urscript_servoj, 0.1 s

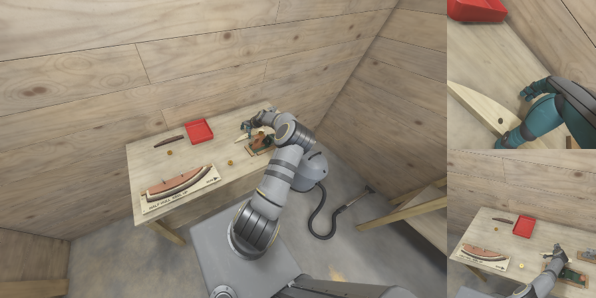R joints 61 55 33 78 -1 25 -47, 543 -295 903, 0 0 -100, 100 1 0, 76, tips 13 -5 105, 18 83 106, 3 83 105. Torso joints 587. Base. Camera 8 124 1554, 57 -28 -77, -44 -90 0
servoj([1.0705, 0.9520, 0.5832, 1.3670, -0.0103, 0.4373, -0.8179])
rq_move(16)
set_thumb([0.013, -0.005, 0.105])
set_index([0.018, 0.083, 0.106])
set_middle([0.003, 0.083, 0.105])
set_torso([0.587])
set_base([0.000, 0.000, 0.0000])

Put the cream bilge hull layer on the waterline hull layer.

servoj([1.0700, 0.9642, 0.5821, 1.3652, -0.0118, 0.4291, -0.8230])
rq_move(17)
